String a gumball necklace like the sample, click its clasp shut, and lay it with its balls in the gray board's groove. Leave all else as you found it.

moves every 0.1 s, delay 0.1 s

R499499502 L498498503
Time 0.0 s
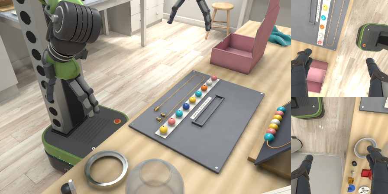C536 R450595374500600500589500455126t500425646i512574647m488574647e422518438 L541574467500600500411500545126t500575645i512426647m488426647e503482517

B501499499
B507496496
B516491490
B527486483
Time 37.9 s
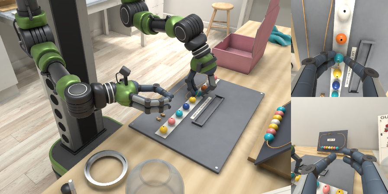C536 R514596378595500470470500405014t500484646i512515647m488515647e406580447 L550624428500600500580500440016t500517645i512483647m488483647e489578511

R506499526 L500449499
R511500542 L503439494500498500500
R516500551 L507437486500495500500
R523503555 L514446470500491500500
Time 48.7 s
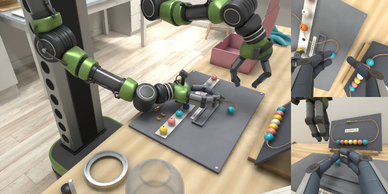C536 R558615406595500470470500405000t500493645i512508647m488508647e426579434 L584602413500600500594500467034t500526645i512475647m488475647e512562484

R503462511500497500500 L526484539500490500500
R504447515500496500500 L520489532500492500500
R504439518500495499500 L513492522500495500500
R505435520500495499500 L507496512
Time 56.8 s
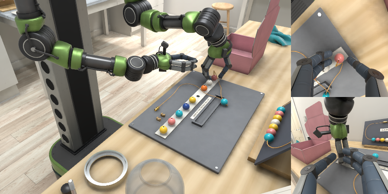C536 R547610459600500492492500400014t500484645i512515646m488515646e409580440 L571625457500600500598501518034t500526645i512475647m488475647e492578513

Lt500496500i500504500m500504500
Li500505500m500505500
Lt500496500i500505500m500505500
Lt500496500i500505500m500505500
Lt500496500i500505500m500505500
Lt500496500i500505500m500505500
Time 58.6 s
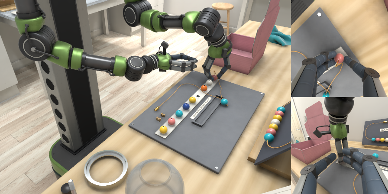C536 R547610459600500492492500400014t500484645i512515646m488515646e409580440 L571625457499600500598501518016t500518645i512484646m488484647e493578513

L498451499
L497442494
R498499499 L495441485
R492499490 L491452468500501500500
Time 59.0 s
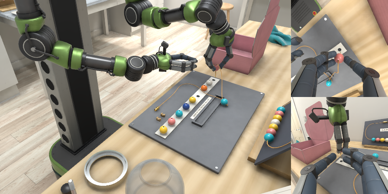C536 R547610459600500492492500400014t500484645i512515646m488515646e409580440 L571611456500600500598500518016t500518645i512484646m488484647e494577512

R484499479 L487468452500502500500
R474499466 L483482439500505500500
R468499457 L482490434500507500500
R467498451500502500500 L481493433500509500500
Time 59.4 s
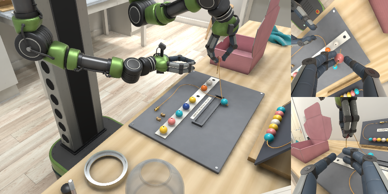C536 R543610453600500492492500400014t500484645i512515646m488515646e405580440 L568598443500600500599500516016t500518645i512484646m488484647e499574502

R470498447500505500500 L481494434500509500500
R480498445500508500500 L482494434500509500500
R492498443500509500500 L482494435499509500500
R506497442500510500500 L484495442499508500500
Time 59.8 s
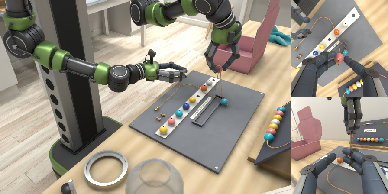C536 R533609436599500488488500401014t500484645i512515646m488515646e397579443 L561596421500600500600500506016t500518645i512484646m488484647e501569489

R516497443500510500500 L487496451499507500500
R522497446500509500500 L490497464499505500500
R524497450500509500500 L493497475499504500500
R521497458499508500500 L495497487
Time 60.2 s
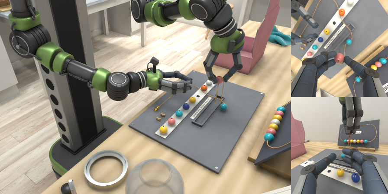C536 R537609417598500478478500402014t500484645i512515646m488515646e403580443 L557595403500600500600500498016t500518645i512484646m488484647e502562478

R516497467499506500500
R510498480 L499498499
R504499491500502500500
R501499498
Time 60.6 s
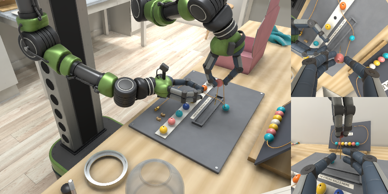C536 R543608404596500471471500404014t500484645i512515646m488515646e411580440 L556594399500600500600500496016t500518645i512484646m488484647e502561476

hold
hold
hold
hold
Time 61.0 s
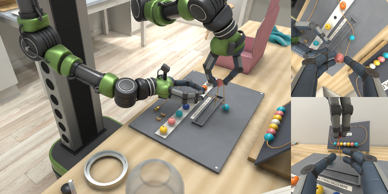C536 R543608403596500470470500404014t500484645i512515646m488515646e411580440 L556594399500600500600500496016t500518645i512484646m488484647e502561476

hold
L500500502
hold
hold
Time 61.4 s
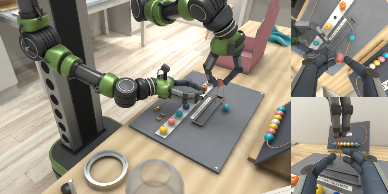C536 R543608403596500470470500404014t500484645i512515646m488515646e411580440 L556594399500600500600500496016t500518645i512484646m488484647e502561476

L500499501
hold
R505502500 L500499501
R514506497
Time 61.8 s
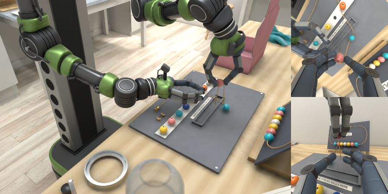C536 R543608403596500470470500404014t500484645i512515646m488515646e411580440 L556594399500600500600500496016t500518645i512484646m488484647e502561476

R522508494
R526508492
R524505493
R519502495
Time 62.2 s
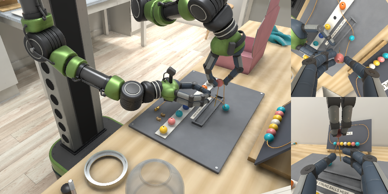C536 R549610402596500470470500404014t500484645i512515646m488515646e417580437 L556594400500600500600500496016t500518645i512484646m488484647e502561476

R512500497
R506499499
R502500500
hold
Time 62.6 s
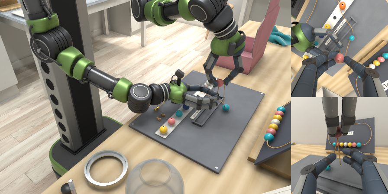C536 R554611400596500470470500404014t500484645i512515646m488515646e423579434 L556594400500600500600500496016t500518645i512484646m488484647e502561476

hold
hold
Rt500504500i500496500m500495500
hold
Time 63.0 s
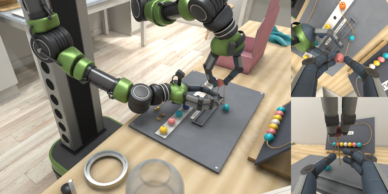C536 R554611400596500470470500404014t500484645i512515646m488515646e423579434 L556595400500600500600500496016t500518645i512484646m488484647e502561476

Ri500495500
Rt500504500i500495500m500495500
Rt500504500i500495500m500495500
Ri500495500m500495500
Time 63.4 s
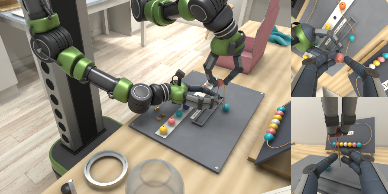C536 R554611400596500470470500404005t500488645i512510646m488510646e423579434 L556594400500600500600500496016t500518645i512484646m488484647e502561476

Rt500504500i500495500m500496500
Rt500502499i500499499m500499499
Rt500505498i500497498m500497498
Rt500507496i500496497m500495497
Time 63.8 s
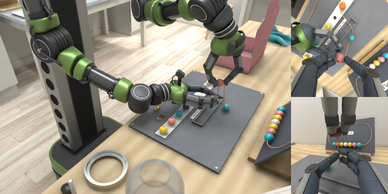C536 R554611400596500470470500404000t500490646i512507647m488507647e423579434 L556594400500600500600500496016t500518645i512484646m488484647e502561476

Rt500506497
Rt500506497i500495498m500494498
hold
hold
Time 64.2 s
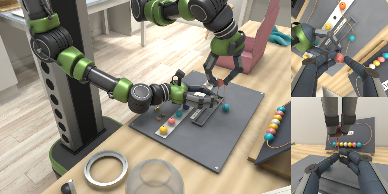C536 R554611400596500470470500404000t500492644i512507646m488507646e423579434 L556594400500600500600500496016t500518645i512484646m488484647e502561476

R500501501 L504504500
R499503501 L508510499
R499506501 L513517497
R499507501 L515521497
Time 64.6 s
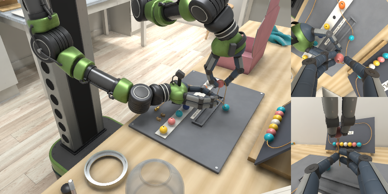C536 R554611400596500470470500404000t500492644i512507646m488506647e423579434 L557596399500600500600500496016t500518645i512484646m488484647e503560476

R500507501 L516522496
R500506501 L515520496
R500504501 L510514498
hold
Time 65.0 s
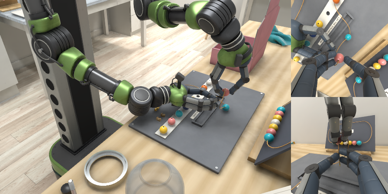C536 R554614400596500470470500404000t500492644i512507646m488506647e424579434 L562603398500600500600500496016t500518645i512484646m488484647e505559475

hold
hold
hold
hold
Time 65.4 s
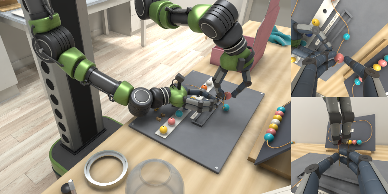C536 R554615400596500470470500404000t500492644i512507646m488506647e424579434 L564605397500600500600500496016t500518645i512484646m488484647e506558474

Lt500496499
Lt500500499i500500499m500500499
Lt500505500i500494500m500494500
Lt500508500i500491500m500491500
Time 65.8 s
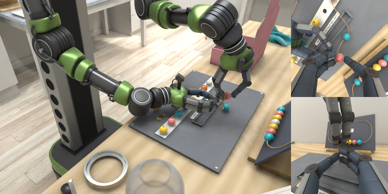C536 R554615400596500470470500404000t500492644i512507646m488506647e424579434 L564605397500600500600500496017t500518645i512484646m488484647e506558474

Li500491501m500491501
Li500495500m500495500
hold
hold
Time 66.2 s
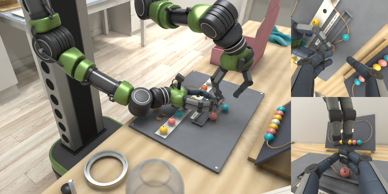C536 R554615400596500470470500404000t500492644i512507646m488506647e424579434 L564605397500600500600500496033t500526645i512476647m488476647e506558474

hold
hold
L502496501
L511484501500503500500
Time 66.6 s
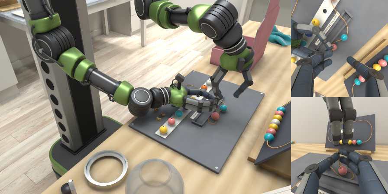C536 R554615400596500470470500404000t500492644i512507646m488506647e424579434 L564605397500600500600500496034t500526645i512475646m488475647e506558474

L522474505500506500500
L533473517500509500500
R499496500 L538481529500509499500
R496485499500501500500 L537490537500509499500
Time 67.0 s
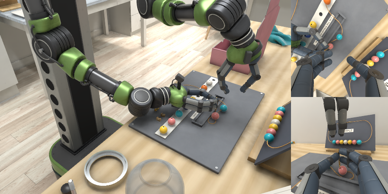C536 R554615400596500470470500404000t500492644i512507646m488506647e424579434 L569599398500600500600500491034t500526645i512475646m488475647e509557474

R493470498 L533496538500508499500
R489455496500502500500 L526499533500507500500
R487443494500503499500 L519500524500505500500
R485438492500503499500 L510500514
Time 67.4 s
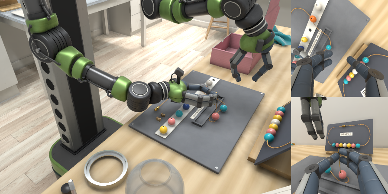C536 R553607399595500470470500405000t500492644i512507646m488506647e420580436 L581597410500600500598500481034t500526645i512475646m488475647e513560481

R481440490500503499500
R470454487500503500500 L501499502
R459473483500503500500
R450498481500503500500
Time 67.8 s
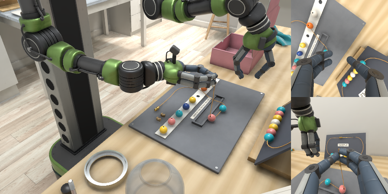C536 R547588396594500466466500406000t500492644i512507646m488506647e412580439 L584597413500600500598500479034t500526645i512475646m488475647e514561483

R447516480500503499500
R447528480500503499500
R448532480500503499500
R450536481499503500500
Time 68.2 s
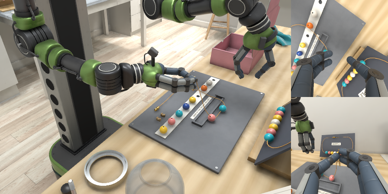C536 R530590389593500463463500407000t500492644i512507646m488506647e403580446 L584597413500600500598500479034t500526645i512475646m488475647e514561483

R454539483500503500500
R464541487500503500500
R475541491500503500500
R486536495
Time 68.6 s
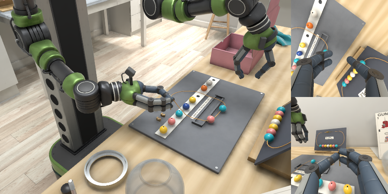C536 R514603383592500461461500408000t500492644i512507646m488506647e401579451 L584597413500600500598500479034t500526645i512475646m488475647e514560483

R494527498
R498516500500501500500
hold
hold
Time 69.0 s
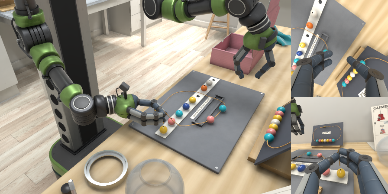C536 R511613382591500459459500409000t500492644i512507646m488506647e402579450 L584597413500600500598500479034t500526645i512475646m488475647e514560483

hold
hold
R500502500
R501505500
R501507500
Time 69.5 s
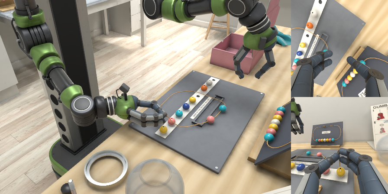C536 R511614382591500459459500409000t500492644i512507646m488506647e402579450 L584597413500600500598500479034t500526645i512475646m488475647e514560483

R500508501
R499509501
R499509501
hold
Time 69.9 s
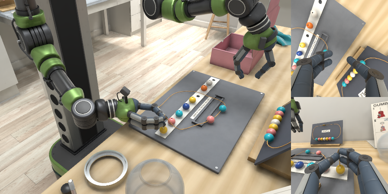C536 R511617381591500459459500409000t500492644i512507646m488506647e403580449 L584597413500600500598500479034t500526645i512475646m488475647e514560483

hold
hold
hold
L487501494500501500500
Rt500502499i500498499m500498498 L473502485
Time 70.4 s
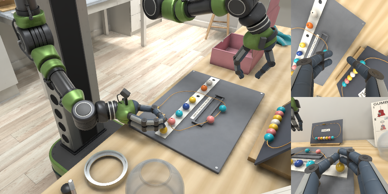C536 R511618381591500459459500409000t500492644i512507646m488506647e404580448 L584597413500600500598500479034t500526645i512475646m488475647e514560483

Rt500497501i500503500m500504500 L457504475500502500500
R498500501t500493501i500507500m500508500 L448504470
R493499503t500493501i500508500m500508500 L443506467500502500500
R486498506500499500500 L441506466500502500500
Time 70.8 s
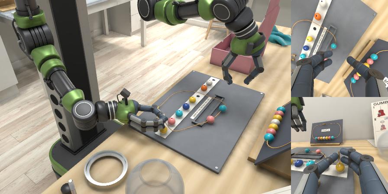C536 R511618382591500459459500409006t500487645i512511646m488511646e404580448 L571598405500600500597500477034t500526645i512475646m488475647e509562481

R477494509500494500500i500503500 L441506466500502500500
R470491510500488500500 L441506465500502500500
R466486509500483500500 L441506465500502500500
R465484507500481500500 L441506465500502500500
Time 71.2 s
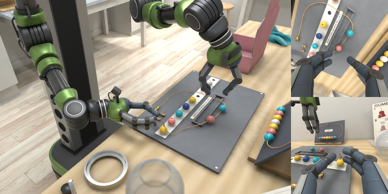C536 R504616384594500466466500406014t500484646i512515646m488515646e403579452 L551600394501600500597499475034t500526645i512475646m488475647e501562477

R465482506500484500500 L441506465500502500500
R467481506500488500500 L441506466500502501500
R476486505 L440510472500502501500
R487492504 L441515480499502501500
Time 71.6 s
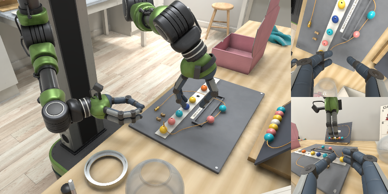C536 R493611387598500482482500402014t500484646i512515646m488515646e405579454 L532603382500600501596500473034t500526645i512475646m488475647e493559471

L450521495499502500500
L461524507499502500500
L477519511
hold
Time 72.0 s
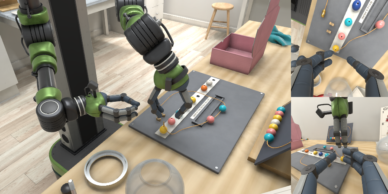C536 R491610387599500484484501401014t500484646i512515646m488515646e405579455 L515610380500600500596500471034t500526645i512475646m488475647e486560470

R500499501
hold
hold
L500502501500493500500
L500504501500485500500
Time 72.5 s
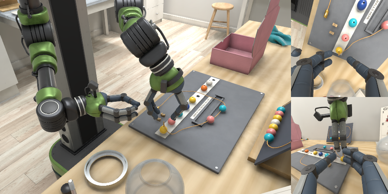C536 R491610387599500484484500401014t500484646i512515646m488515646e405579455 L514611381500600500595500470034t500526645i512475646m488475647e485561472

L499506501500479500500
L500507501500477500500
L500508502500477500500
L500507502500477500500
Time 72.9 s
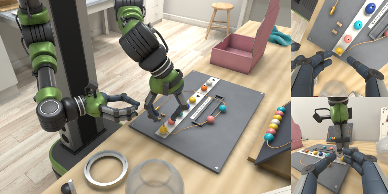C536 R491610387599500484484500401014t500484646i512515646m488515646e405579455 L514613381500600500599500489034t500526645i512475646m488475647e485559469

L500507502500478500500
L500507501500478500500
L500508502500477500500
L500507502500477500500
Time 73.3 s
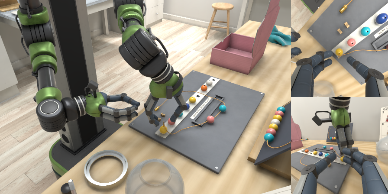C536 R491610387599500484484500401014t500484646i512515646m488515646e405579455 L514616381500600500599500515034t500526645i512475646m488475647e485555464

L500507502500477500500
L500507501500477500500
L499508501500478500500
L500510502500480500500
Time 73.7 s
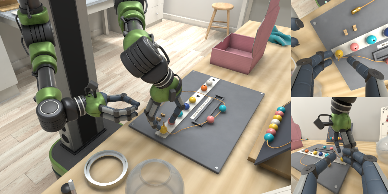C536 R491610387599500484484500401014t500484646i512515646m488515646e405579455 L514619381500600500592500540034t500526645i512475646m488475647e486550459

L499513502500486500500
L500515502
L499512502
hold
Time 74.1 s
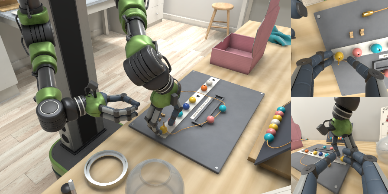C536 R491610387599500484484500401014t500484646i512515646m488515646e405579455 L514623381500600500582500557034t500526645i512475646m488475647e488543454

hold
hold
hold
Lt500496500i500504500m500505500
hold
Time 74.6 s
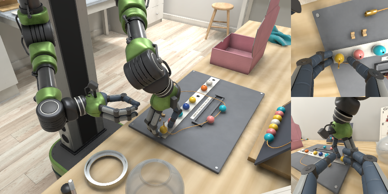C536 R491610387599500484484500401014t500484646i512515646m488515646e405579455 L514625381500600500582500557034t500526645i512475646m488475647e488542453

Lt500496500i500504500m500505500
Lt500496500i500504500m500505500
Lt500496500i500504500m500505500
Lt500496500i500504500m500505500
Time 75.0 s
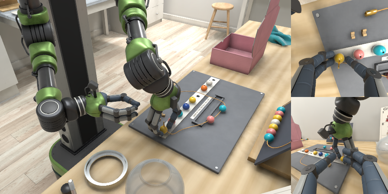C536 R491610387599500484484500401014t500484646i512515646m488515646e405579455 L514625381500600500582500557023t500521645i512480646m488481647e488542453

Lt500496500i500504500m500505500
Lt500501500i500504500m500505500
Li500504500m500500499
Lt500498499i500501500m500502499
